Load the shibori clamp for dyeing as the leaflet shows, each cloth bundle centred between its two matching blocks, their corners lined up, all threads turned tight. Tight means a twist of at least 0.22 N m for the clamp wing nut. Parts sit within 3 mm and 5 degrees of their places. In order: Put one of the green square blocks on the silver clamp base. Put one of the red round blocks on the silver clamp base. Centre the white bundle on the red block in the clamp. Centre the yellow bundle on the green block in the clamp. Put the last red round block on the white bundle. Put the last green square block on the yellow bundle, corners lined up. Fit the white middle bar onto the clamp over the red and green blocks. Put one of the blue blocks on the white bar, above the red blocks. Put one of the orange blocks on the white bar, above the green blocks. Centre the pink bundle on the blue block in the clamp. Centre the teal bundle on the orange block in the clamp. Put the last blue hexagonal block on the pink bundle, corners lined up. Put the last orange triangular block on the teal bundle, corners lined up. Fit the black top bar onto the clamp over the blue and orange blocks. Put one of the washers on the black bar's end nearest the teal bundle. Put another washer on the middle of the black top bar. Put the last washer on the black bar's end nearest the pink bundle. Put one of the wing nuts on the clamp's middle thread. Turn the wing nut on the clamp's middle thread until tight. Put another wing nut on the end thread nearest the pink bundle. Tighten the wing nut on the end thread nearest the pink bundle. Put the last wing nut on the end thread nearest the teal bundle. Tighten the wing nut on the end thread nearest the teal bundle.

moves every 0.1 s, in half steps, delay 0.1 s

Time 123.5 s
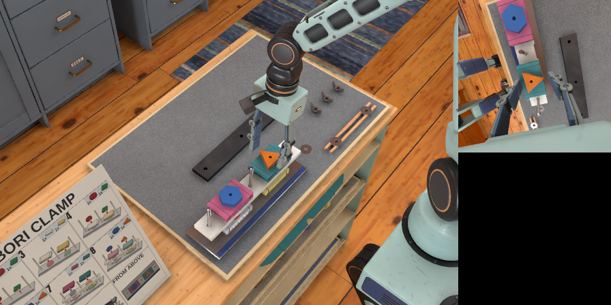C552 R525732434492599490424500565064e591605416

R470462566506500495500
R458482596509500492500
R456496602509500492500
R460516595508500494500
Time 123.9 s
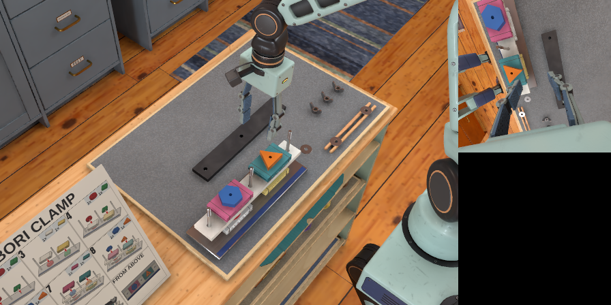C552 R519725449496600495424501565064e589606419

R463544585508500494500
R471572564507500496500
R483592537e465554550
R493594517
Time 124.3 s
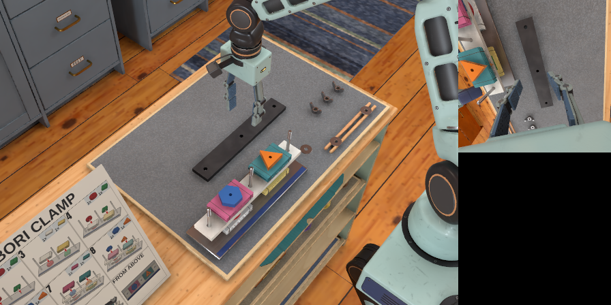C552 R512736465501600499424501565064e579618432

R498578506
R501552498
R501524498502500501500
hold
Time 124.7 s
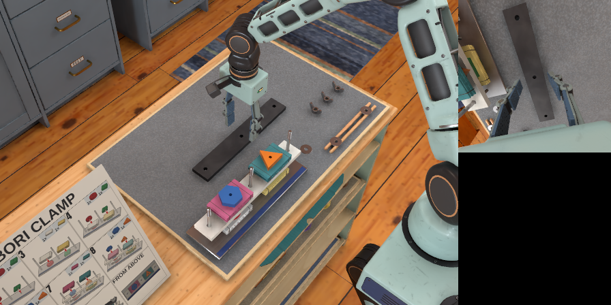C552 R511751466500600499424501565064e574626438

hold
hold
R500514500
R500528500
